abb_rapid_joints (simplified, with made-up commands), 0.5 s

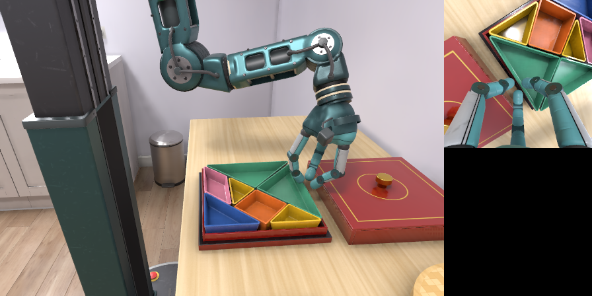R joints 16 1 104 -30 -86 -143, 356 -147 923, -21 0 -98, -48 87 11, 16, tips 0 -17 152, 14 8 152, -14 8 152. Torso joints 829. Base. Camera 146 -612 1239, 7 89 -46, 100 -8 -1
MoveAbsJ [16.4,1.1,103.9,-29.7,-85.6,-142.6], v10, fine, tool0;
g_MoveTo 16.2;
Set_thumb [0.0,-16.7,152.2];
Set_index [14.3,8.3,152.2];
Set_middle [-13.8,8.0,152.4];
Set_torso [828.9];
Set_base [0.0,0.0,0.0];

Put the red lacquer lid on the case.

MoveAbsJ [14.9,5.1,102.8,-33.1,-90.5,-135.6], v60, fine, tool0;
g_MoveTo 46.3;
Set_thumb [0.0,-33.2,152.2];
Set_index [28.8,16.6,152.1];
Set_middle [-28.9,16.4,152.4];
